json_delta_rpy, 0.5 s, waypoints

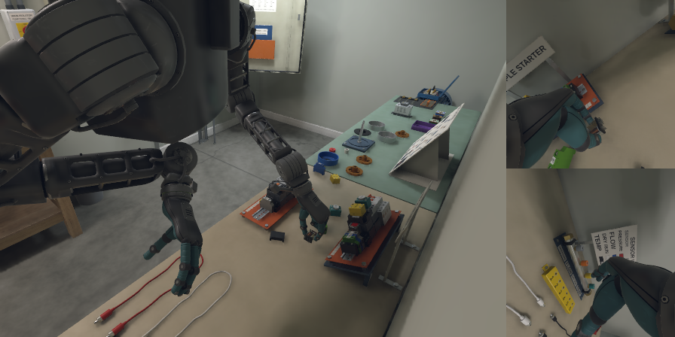R 34 -193 214, -34 -61 -72, 89 -45 -4, 96, tips 15 -12 123, 21 106 124, 4 106 125, -13 107 122. L 313 161 51, 0 1 -100, -89 45 0, 12, tips 18 -28 125, 16 -65 126, 6 -45 63, -10 -43 55. Base. Camera 284 -536 687, -19 84 -51, 97 24 2

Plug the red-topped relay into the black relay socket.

{"right": {"position": {"x": 0.0, "y": 0.3, "z": -0.1}, "thumb": {"thumb_x": -0.1, "thumb_y": 0.1, "thumb_z": 0.0}, "index": {"index_x": 0.0, "index_y": -0.1, "index_z": 0.0}, "ring": {"ring_x": 0.0, "ring_y": -0.1, "ring_z": 0.0}}, "left": {"position": {"x": -0.2, "y": 0.0, "z": -15.0}, "rotation": {"roll": 0.0, "pitch": 0.1, "yaw": 1.0}, "grip": 0.00, "thumb": {"thumb_x": 1.0, "thumb_y": -27.0, "thumb_z": -10.0}, "index": {"index_x": 3.0, "index_y": 26.0, "index_z": -10.0}, "middle": {"middle_x": 0.0, "middle_y": -0.1, "middle_z": 0.0}, "ring": {"ring_x": 0.0, "ring_y": 0.4, "ring_z": 0.3}}, "base": {"forward": 0.1, "left": 0.0, "turn_left": 0.0}}
